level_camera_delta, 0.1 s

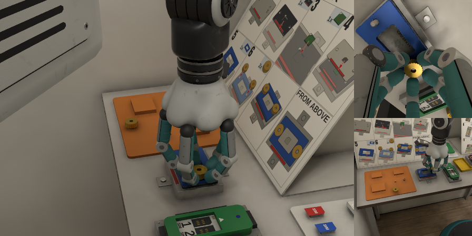R 27 381 515, 0 100 0, 23 0 -97, 26, tips 0 -21 146, 21 -6 147, 12 17 146, -12 17 146, -19 -6 146. Camera 427, -1 50 87, 100 1 0

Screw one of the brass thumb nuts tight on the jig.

R500500501500450500502t500500500i500500500m500500500r500500500l499500500
